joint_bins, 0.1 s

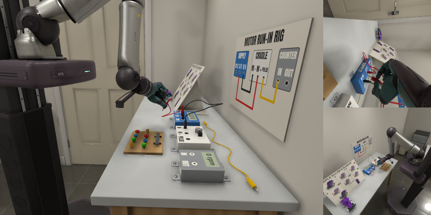R joints -29 60 -21 123 -56 -80 -47, 437 221 115, 67 38 -64, -39 91 13, 0, tips 17 34 107, 19 53 108, 6 45 63, -10 43 56, -22 42 51. Torso joints 787. Base. Camera 628 -470 315, -28 92 -28, 95 30 1

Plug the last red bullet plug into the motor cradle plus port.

119 121 137 131 138 145 146 0 128 128 128 128 128 128 128 128 128 128 128 128 128 128 128 128 128 128 128
